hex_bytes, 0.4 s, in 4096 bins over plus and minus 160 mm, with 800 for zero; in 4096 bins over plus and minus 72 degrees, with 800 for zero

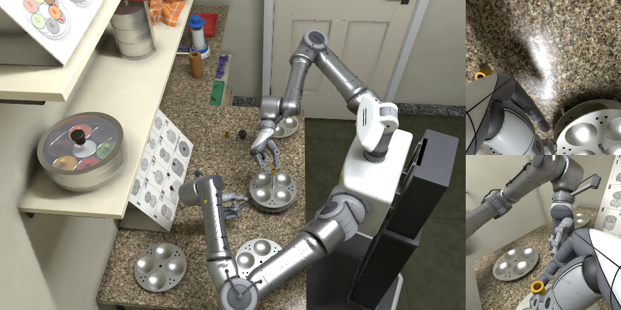R 96 1124 863, 41 66 -63, -84 0 -54, 5, tips 16 35 134, 17 63 135, 7 49 68, -11 47 60. L -7 1188 771, 90 26 34, 21 -96 19, 4, tips 16 -36 134, 17 -65 135, 7 -47 80, -11 -44 71. Base. Camera 2141, -3 77 64, 100 4 0

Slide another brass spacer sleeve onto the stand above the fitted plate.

6257FF995800800800FFF800800800800800800800800800800800800800800800800800800F64800800800800800800800800800800800800800800800
